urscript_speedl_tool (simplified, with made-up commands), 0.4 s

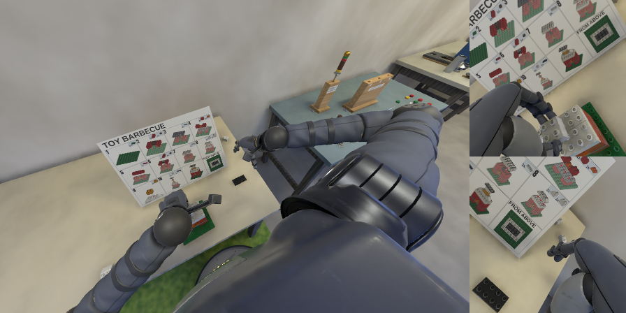R 46 539 398, -1 100 0, -65 0 76, 96, tips 15 -13 123, 24 106 124, 6 107 125, -10 40 66, -22 39 60. L -164 534 174, 1 100 -1, 51 -1 -86, 26, tips 14 -25 124, 23 -65 125, 6 -66 125, -10 -42 56, -22 -41 51. Base. Head -37 53. Camera 664, 0 80 60, 100 0 0

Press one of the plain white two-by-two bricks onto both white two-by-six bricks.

right: speedl(in_tool([0.000, 0.000, 0.000, 0.00, 0.00, 0.00]), a=5)
right: rq_move(0)
right: set_thumb([0.000, 0.000, 0.000])
right: set_index([0.000, 0.000, 0.000])
right: set_middle([0.000, 0.000, 0.000])
right: set_ring([0.000, 0.000, 0.000])
right: set_little([0.000, 0.000, 0.000])
left: speedl(in_tool([-0.003, 0.000, 0.019, 0.03, 0.02, -0.03]), a=5)
left: rq_move(227)
left: set_thumb([0.000, 0.000, 0.000])
left: set_index([0.000, 0.000, 0.000])
left: set_middle([0.000, 0.000, 0.000])
left: set_ring([0.000, 0.000, 0.000])
left: set_little([0.000, 0.000, 0.000])
set_base([0.000, 0.000, 0.000])
set_head([0.00, 0.00])
